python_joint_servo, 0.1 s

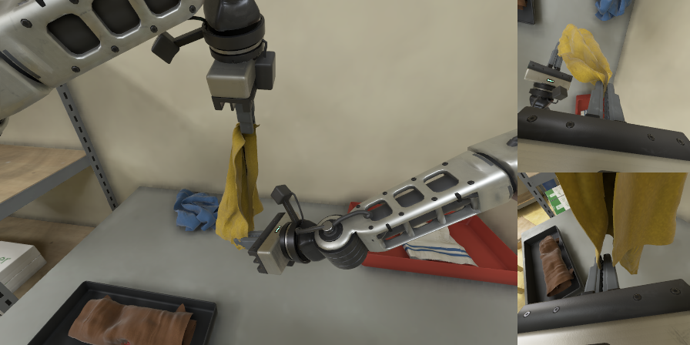R joints 107 34 -134 122 -11 -28 -68, 448 -6 154, 53 69 -50, 80 -61 0, 2. L joints 107 9 -71 83 82 -101 -34, 485 -26 390, 41 -11 -91, 87 -27 42, 5. Torso joints 418. Base. Head -6 32. Camera 129 -9 513, 85 -8 -52, -10 -100 0
right.servo_j([1.862, 0.595, -2.340, 2.132, -0.187, -0.480, -1.189])
right.gripper.move(0.002)
left.servo_j([1.861, 0.161, -1.236, 1.446, 1.429, -1.759, -0.598])
left.gripper.move(0.005)
torso.move(0.418)
base.move(0.000, 0.000, 0.000)
head.move(-0.100, 0.552)

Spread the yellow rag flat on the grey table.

right.servo_j([1.895, 0.678, -2.348, 2.085, -0.261, -0.233, -1.220])
right.gripper.move(0.000)
left.servo_j([1.860, 0.166, -1.235, 1.450, 1.429, -1.760, -0.599])
left.gripper.move(0.007)
